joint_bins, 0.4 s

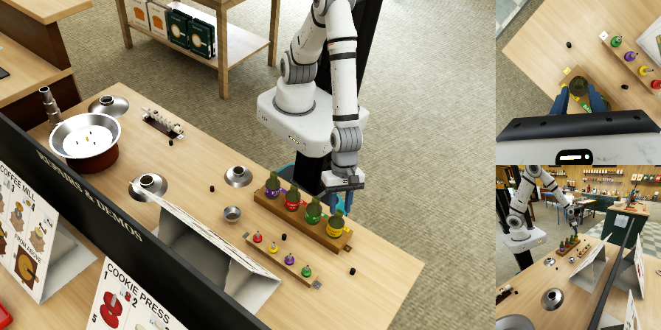R joints -59 26 118 -1 18 1, 332 452 151, 16 26 -95, 86 -51 1, 34. Torso joints 487. Camera 1032 822 1086, -47 -52 -72, -76 66 2

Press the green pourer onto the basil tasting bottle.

144 142 98 130 141 125 65 128
